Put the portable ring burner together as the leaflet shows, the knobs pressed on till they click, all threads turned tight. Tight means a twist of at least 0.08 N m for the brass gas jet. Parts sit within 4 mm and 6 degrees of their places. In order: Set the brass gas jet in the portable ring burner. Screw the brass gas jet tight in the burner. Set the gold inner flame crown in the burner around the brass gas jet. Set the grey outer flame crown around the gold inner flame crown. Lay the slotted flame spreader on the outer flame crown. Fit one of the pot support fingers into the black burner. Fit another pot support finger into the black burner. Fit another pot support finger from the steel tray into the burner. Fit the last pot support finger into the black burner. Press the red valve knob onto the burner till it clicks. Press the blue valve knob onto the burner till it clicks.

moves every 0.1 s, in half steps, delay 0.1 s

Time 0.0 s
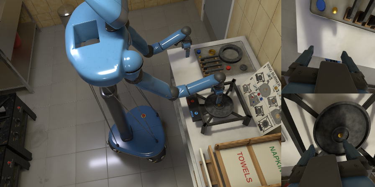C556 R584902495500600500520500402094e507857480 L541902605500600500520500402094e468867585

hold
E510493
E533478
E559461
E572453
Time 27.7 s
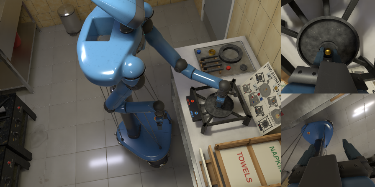C556 R484914455500600500487500401094e405860465 L590909483500600501536500593028e524847528

L502496500500452498500
L502496500500422500500
L500498500500398500500
L500500500500388500500
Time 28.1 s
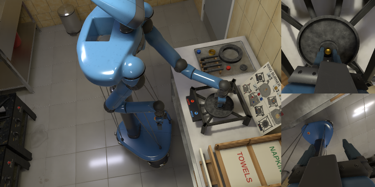C556 R484914455500600500487500401094e405860465 L590908483500600501492499600028e524846528

L500500500500386500500
L500500500500384500500
L500500502500384500500
L500500502500384500500
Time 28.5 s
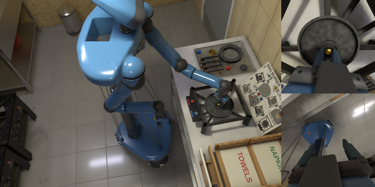C556 R484914455500600500487500401094e405860465 L590908483500600500419499558028e524846528

L500500500500384500500
L500500500500384502500
L500498500500384502500
L500500500502384500500
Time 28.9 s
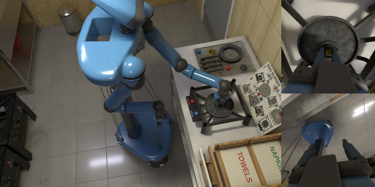C556 R484914455500600500487500401094e405860465 L590908483499600500403499474028e525846528

L500500500502384500500
L500500500500384500500
L500500500500384500500
L498500500500384500500
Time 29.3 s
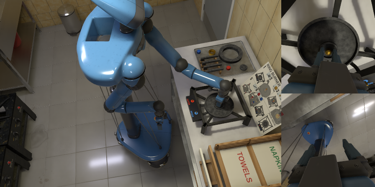C556 R484914455500600500487500401094e405860465 L590909483499600500458499409028e525846528

L498498500500384500500
L500500500500384500500
L500500500500384500500
L500500500500384500500
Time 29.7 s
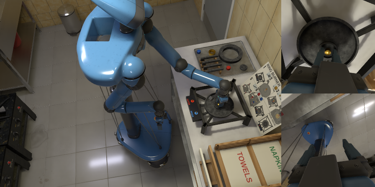C556 R484914455500600500487500401094e405860465 L590909483499600499533499406028e524847528

L500500500500386500500
L500498500500384500500
L500498500500384500500
L500500500500384500500
